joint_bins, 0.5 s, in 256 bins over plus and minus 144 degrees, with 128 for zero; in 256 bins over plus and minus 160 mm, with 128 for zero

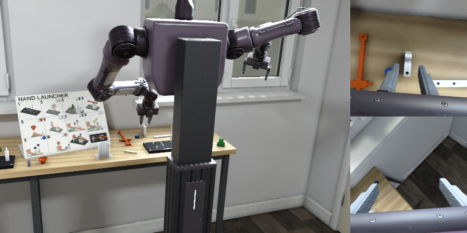R joints 53 126 -60 125 -48 -3 -38, 375 -548 381, 51 -23 -83, -62 -77 -17, 110. L joints 40 15 -65 76 -40 -62 -79, 556 1 91, 46 0 -89, 0 -100 0, 34. Torso joints 830. Base. Camera -1239 487 709, 90 -33 -30, -33 -94 5

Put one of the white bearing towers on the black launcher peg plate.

128 128 128 128 128 128 128 255 130 126 124 121 134 133 126 79 128 128 128 128
